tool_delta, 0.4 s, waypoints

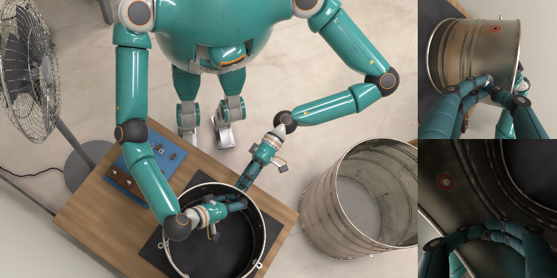R 133 1125 243, 73 55 41, -65 73 18, 6, tips 0 -14 130, 12 5 130, -12 13 131. L 138 1111 275, -56 21 -80, -9 -98 -20, 0, tips 0 3 144, 12 -9 147, -12 -4 145. Base. Camera 1253, 4 93 36, 100 -4 0

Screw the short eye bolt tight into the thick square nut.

R499501502500500500494t500502499i500500500m500496498 L498497502501520597501t500490495i500512495m500506497 B500500500
